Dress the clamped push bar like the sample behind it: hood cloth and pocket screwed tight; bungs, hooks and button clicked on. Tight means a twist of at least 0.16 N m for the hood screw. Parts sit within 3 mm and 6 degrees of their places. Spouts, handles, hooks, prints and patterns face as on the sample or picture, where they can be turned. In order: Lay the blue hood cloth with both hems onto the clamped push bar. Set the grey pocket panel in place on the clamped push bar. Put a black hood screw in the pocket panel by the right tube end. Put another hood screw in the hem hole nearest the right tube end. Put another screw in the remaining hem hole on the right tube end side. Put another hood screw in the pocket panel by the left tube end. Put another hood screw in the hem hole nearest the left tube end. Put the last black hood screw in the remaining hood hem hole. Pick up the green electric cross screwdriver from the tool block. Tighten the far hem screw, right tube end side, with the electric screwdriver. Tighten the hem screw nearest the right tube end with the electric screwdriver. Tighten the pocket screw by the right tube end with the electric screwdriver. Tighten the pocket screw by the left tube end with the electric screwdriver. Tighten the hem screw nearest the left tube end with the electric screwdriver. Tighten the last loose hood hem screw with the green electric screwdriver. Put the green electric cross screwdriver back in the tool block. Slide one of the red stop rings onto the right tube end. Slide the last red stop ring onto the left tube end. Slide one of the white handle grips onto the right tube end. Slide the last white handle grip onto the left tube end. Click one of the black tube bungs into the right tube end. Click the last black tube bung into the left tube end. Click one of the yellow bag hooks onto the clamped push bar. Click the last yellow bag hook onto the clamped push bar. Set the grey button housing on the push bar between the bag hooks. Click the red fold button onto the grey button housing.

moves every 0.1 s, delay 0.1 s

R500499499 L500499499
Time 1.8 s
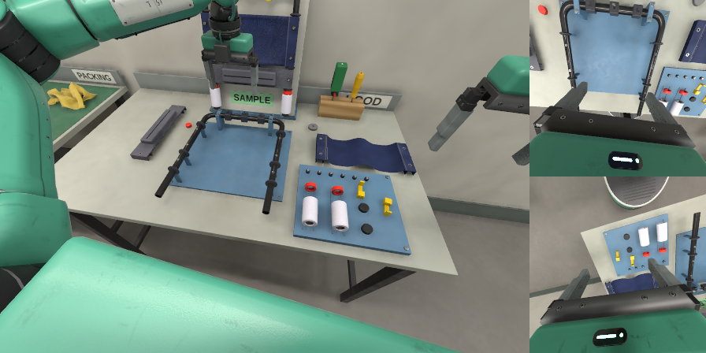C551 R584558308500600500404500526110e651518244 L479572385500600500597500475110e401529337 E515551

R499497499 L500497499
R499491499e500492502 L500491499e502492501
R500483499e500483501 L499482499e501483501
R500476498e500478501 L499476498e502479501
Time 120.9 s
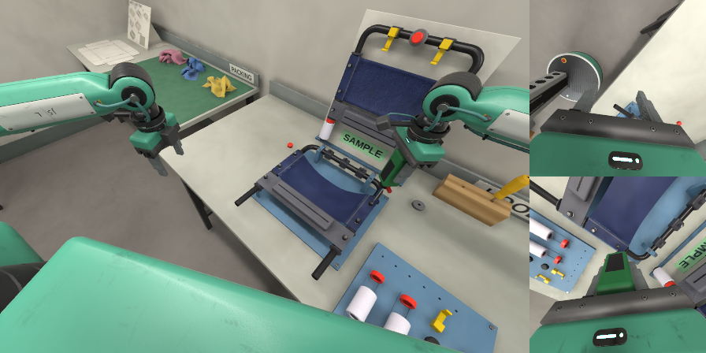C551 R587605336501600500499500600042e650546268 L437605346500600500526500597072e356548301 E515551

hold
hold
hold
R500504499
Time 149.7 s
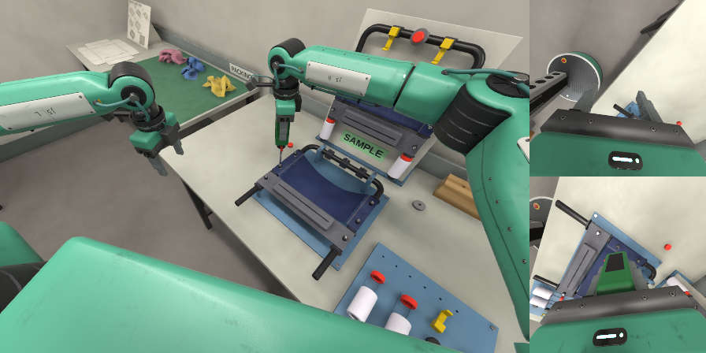C551 R514605376501600500499500600042e586545315 L437605345500600500526500597072e356548300 E515551

hold
hold
hold
hold
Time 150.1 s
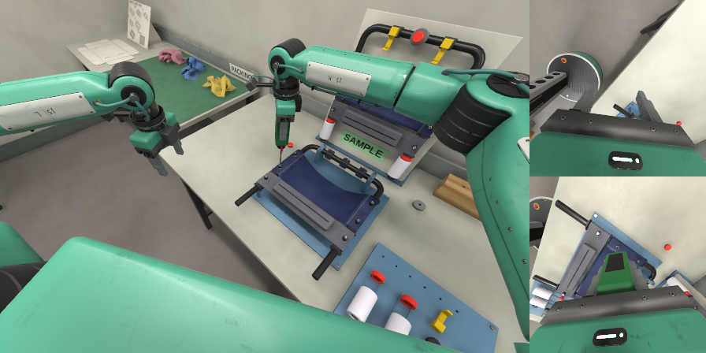C551 R514605376501600500499500600042e586545315 L437605345500600500526500597072e356548300 E515551

hold
hold
hold
hold
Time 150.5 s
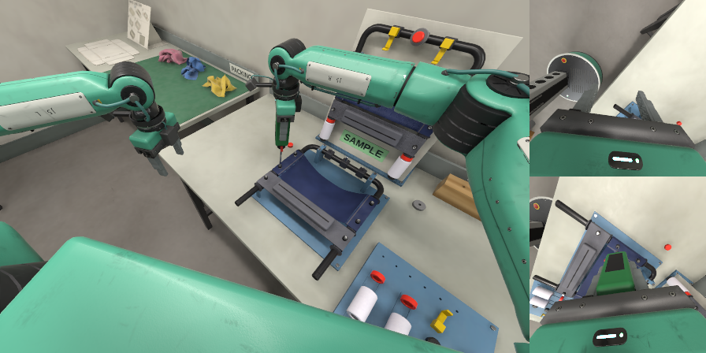C551 R514605376501600500499500600042e586545315 L437605345500600500526500597072e356548300 E515551

hold
hold
R500504498
hold
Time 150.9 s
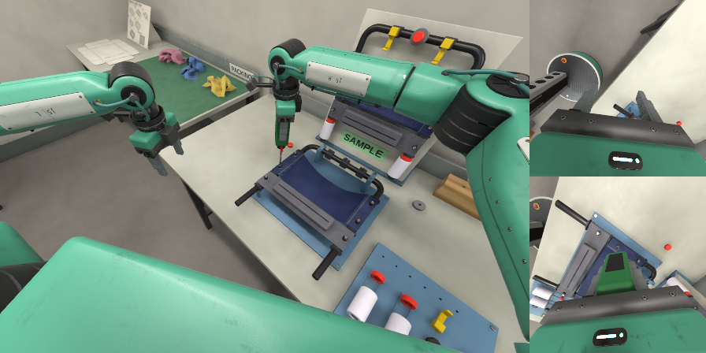C551 R514605376501600500499500600042e586545315 L437605345500600500526500597072e356548300 E515551

hold
hold
hold
hold
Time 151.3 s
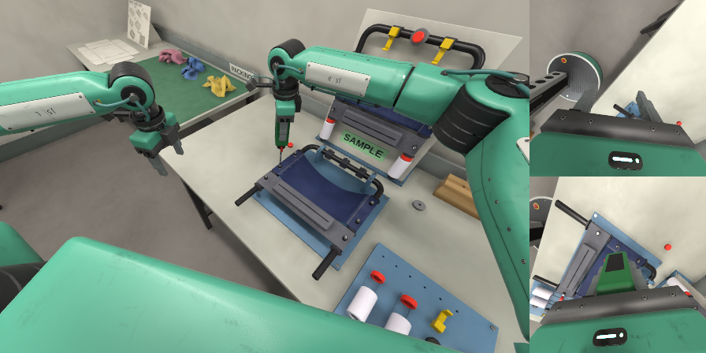C551 R514605376501600500499500600042e585545315 L437605345500600500526500597072e356548300 E515551

hold
hold
R501504498
hold
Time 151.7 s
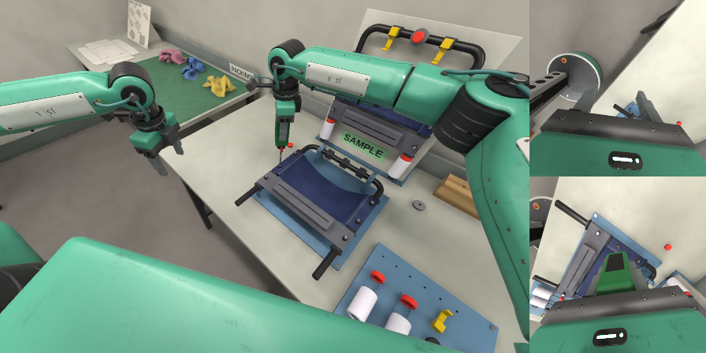C551 R514605376501600500499500600042e585545315 L437605345500600500526500597072e356548300 E515551

hold
hold
hold
hold
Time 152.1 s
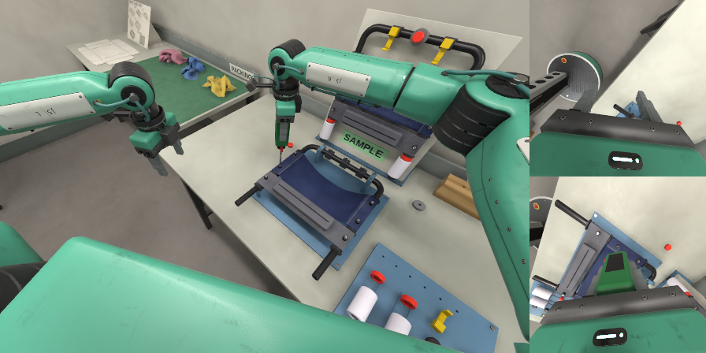C551 R514605376501600500499500600042e586545315 L437605345500600500526500597072e356548300 E515551

hold
hold
hold
R500495498
